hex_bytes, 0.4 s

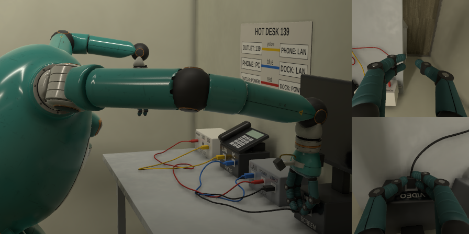R 301 416 1173, -3 100 9, -35 -10 93, 11, tips 0 -14 144, 12 11 146, -12 17 146. L -138 314 2015, 1 100 0, -27 0 96, 19, tips 0 19 146, 12 -17 146, -12 -17 147. Base. Camera 471, 0 17 99, 100 0 0

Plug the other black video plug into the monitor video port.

8208147EA800800800C1C8006A88758009488548008F884D800800800800800800D8A800800800800800800800800800800800800
